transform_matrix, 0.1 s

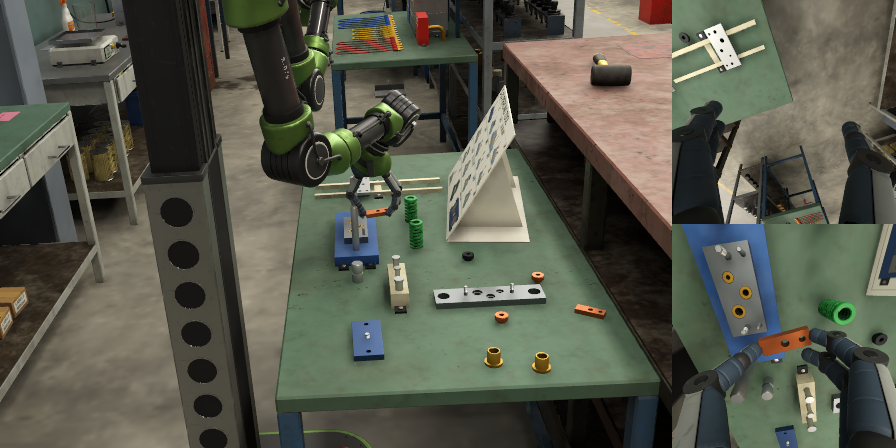R 272 134 109, 7 3 -100, 100 -4 7, 47, tips 0 -33 145, 12 35 147, -12 27 146. L 101 620 364, -6 15 -99, -91 39 12, 126, tips 0 75 145, 12 -74 147, -12 -74 147. Base. Camera 249 -1501 822, -4 91 -41, 100 1 -6
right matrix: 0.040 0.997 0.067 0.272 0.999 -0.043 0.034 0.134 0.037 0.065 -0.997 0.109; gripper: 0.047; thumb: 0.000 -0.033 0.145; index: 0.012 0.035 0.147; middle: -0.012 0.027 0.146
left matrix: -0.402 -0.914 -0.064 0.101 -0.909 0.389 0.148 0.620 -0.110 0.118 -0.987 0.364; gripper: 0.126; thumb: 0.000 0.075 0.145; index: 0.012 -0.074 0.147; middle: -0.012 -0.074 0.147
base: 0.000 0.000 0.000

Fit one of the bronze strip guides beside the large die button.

right matrix: 0.166 0.986 0.022 0.223 0.986 -0.167 0.003 0.141 0.007 0.021 -1.000 0.099; gripper: 0.032; thumb: 0.000 -0.028 0.144; index: 0.012 0.027 0.146; middle: -0.012 0.028 0.146
left matrix: -0.402 -0.914 -0.064 0.100 -0.909 0.389 0.149 0.620 -0.112 0.118 -0.987 0.365
